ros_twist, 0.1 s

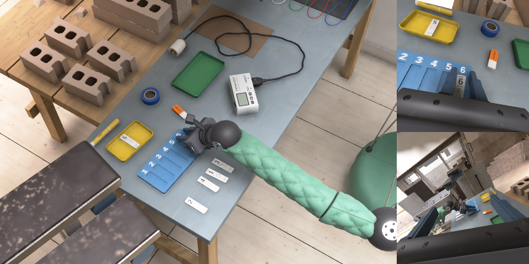R 671 -387 316, 86 51 -7, 47 -83 -30, 110. L 970 -156 31, 42 -63 -65, -83 -55 0, 26. Camera 1200 737 1424, -17 -53 -83, -94 34 -3

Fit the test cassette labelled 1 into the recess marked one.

right_twist: {linear: {x: 0.000, y: 0.000, z: 0.000}, angular: {x: 0.00, y: 0.00, z: 0.00}}
right_gripper: {position: 0.110}
left_twist: {linear: {x: -0.027, y: 0.073, z: 0.092}, angular: {x: -0.03, y: -0.02, z: 0.04}}
left_gripper: {position: 0.026}
